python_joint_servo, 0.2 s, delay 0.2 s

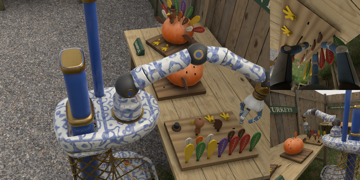R joints -2 61 -38 57 30 81 59, 608 -159 174, -17 1 -98, 1 -100 -1, 39, tips 0 -28 146, 24 14 146, -24 14 147. Torso joints 515. Base. Camera -123 -958 1230, 16 72 -68, 98 -22 0
arm.servo_j([-0.028, 1.067, -0.668, 0.987, 0.521, 1.410, 1.036])
arm.gripper.move(0.039)
arm.move_thumb(0.000, -0.028, 0.146)
arm.move_index(0.024, 0.014, 0.146)
arm.move_middle(-0.024, 0.014, 0.147)
torso.move(0.515)
base.move(0.000, 0.000, 0.000)

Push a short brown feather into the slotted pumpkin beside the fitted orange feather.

arm.servo_j([0.018, 1.129, -0.658, 0.936, 0.532, 1.384, 1.039])
arm.gripper.move(0.040)
arm.move_index(0.023, 0.014, 0.147)
arm.move_middle(-0.024, 0.014, 0.146)
